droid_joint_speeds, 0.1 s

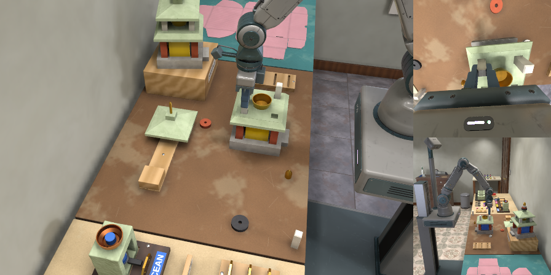R joints -2 26 4 118 -3 36 6, 492 40 174, 0 0 -100, 5 -100 0, 17. Torso joints 584. Base. Camera 383 860 873, 18 -67 -72, -96 -26 0

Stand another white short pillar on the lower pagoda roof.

[0.00, 0.00, 0.00, 0.00, 0.00, -0.01, 0.01, 0.71, 0.000, 0.000, 0.000, 0.00]
